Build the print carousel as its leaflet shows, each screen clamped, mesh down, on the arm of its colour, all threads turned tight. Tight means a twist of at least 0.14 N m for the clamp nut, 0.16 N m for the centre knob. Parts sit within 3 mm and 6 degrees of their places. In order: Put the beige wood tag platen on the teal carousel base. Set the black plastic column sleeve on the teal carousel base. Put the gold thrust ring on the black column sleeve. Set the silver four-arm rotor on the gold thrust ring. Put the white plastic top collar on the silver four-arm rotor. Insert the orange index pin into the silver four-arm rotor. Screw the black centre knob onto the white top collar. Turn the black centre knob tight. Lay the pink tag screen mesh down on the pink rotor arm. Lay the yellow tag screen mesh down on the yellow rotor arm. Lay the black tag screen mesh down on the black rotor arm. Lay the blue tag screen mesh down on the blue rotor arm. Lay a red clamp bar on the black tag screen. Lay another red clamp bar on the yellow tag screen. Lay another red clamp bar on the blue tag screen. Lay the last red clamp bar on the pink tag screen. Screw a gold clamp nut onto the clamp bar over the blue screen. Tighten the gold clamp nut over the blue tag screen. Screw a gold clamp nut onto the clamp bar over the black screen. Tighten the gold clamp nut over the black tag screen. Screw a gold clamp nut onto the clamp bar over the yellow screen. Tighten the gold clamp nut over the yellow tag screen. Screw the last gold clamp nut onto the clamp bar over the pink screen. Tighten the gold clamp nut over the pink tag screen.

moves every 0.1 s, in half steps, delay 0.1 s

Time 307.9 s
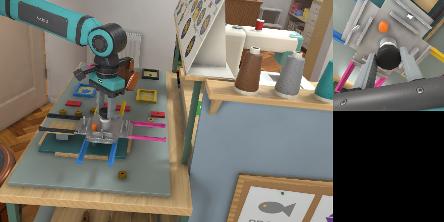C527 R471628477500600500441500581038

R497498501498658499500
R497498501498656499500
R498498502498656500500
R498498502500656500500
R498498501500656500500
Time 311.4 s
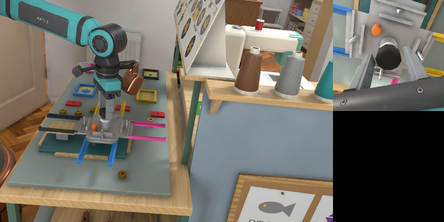C527 R471628477500600499435500576048

R499496501503344500500
R497496502502344499500
R496496501500344500500
R496496503500344500500
R498498502500344500500
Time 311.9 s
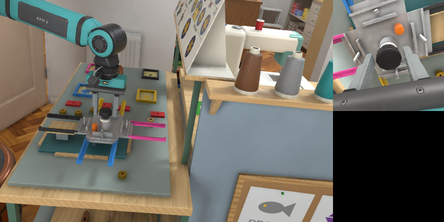C527 R470628477500600500401500485048

R499498502500356500500
R499498502500398500500
R499496502500442500500
R499496501500476500500
hold
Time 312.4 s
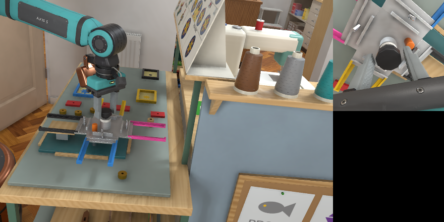C527 R471628477500600500437500422048

hold
hold
hold
R497498502500546500460
R497498502500592500460
R497498503500632500460
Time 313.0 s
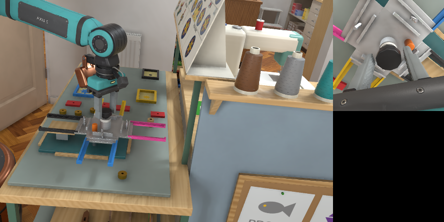C527 R471628477500600500433500426039

R497498503500648500490
R497498501500654500490
R497498501500656500490
R498498502500656500500
R498498502500656500500
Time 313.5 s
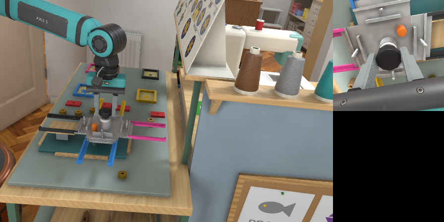C527 R471628477500600500401500513039

R499498502500656500500
R499498503500656500500
R498498501500656500500
R499498501500658500500
R499498502500658500500
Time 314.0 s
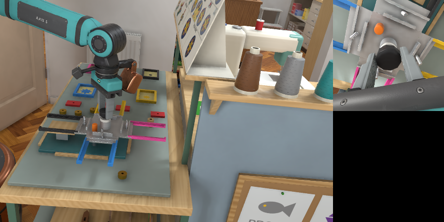C527 R470628477500600500458500591039

R499498502500658500500
R498498502500656500500
R498498502500656500500
R499498502500656500500
R498498501500656500500
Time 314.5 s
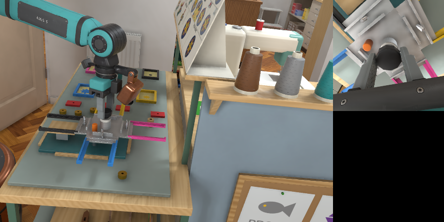C527 R470628477500600500556500583039

R498498501500656500500
R499498502500658500500
R499498502500658500500
R498498501500658500500
R498498500500656500500
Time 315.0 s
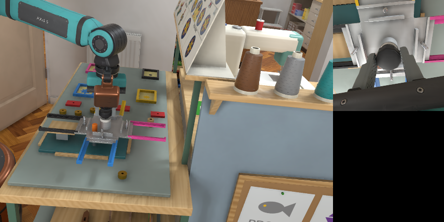C527 R471629477500600500600500495039

R498498500500656500500
R498498501500656500500
R498498501500656500500
R497498500500600500500
R497498500500512500500
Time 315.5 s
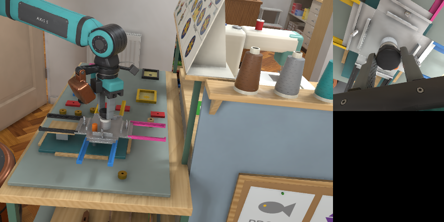C527 R471629477500600500549500413039

R497498501500428500510
R497498501498376499500
R497498501498354499500
R497496503498346499500
R497496503500344500500
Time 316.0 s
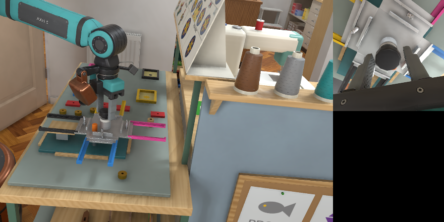C527 R471629477500600500583500445049

R498496501500342500500
R498496501500342500500
R498496502500344500500
R498496502500344498500
R497496501501344498500
